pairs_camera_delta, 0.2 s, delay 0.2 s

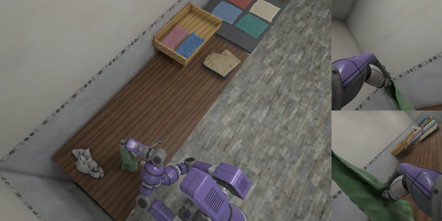R -199 302 1338, -90 -35 27, 43 -85 31, 0, tips 14 37 124, 22 49 125, 3 50 126, -13 47 122. L -234 177 1105, -73 1 68, 59 52 62, 0, tips 14 -39 125, 22 -49 125, 6 -49 125, -12 -46 122. Base. Camera 1583, 2 -41 -91

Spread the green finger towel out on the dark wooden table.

R: position x=+20 y=-32 z=-4 rotation rx=+8.7 ry=+4.6 rz=-9.0 thumb thumb_x=+6 thumb_y=+32 thumb_z=-15 index index_x=-4 index_y=-19 index_z=-10 middle middle_x=+1 middle_y=-10 middle_z=-5 ring ring_x=+0 ring_y=+0 ring_z=+0 | L: position x=-9 y=+8 z=-2 rotation rx=-0.7 ry=+2.5 rz=+3.5 grip=+1 thumb thumb_x=+5 thumb_y=-35 thumb_z=-17 index index_x=-3 index_y=+18 index_z=-9 middle middle_x=-1 middle_y=+10 middle_z=-5 ring ring_x=+0 ring_y=-1 ring_z=+0 | base forward=+0 left=+0 turn_left=+0.0
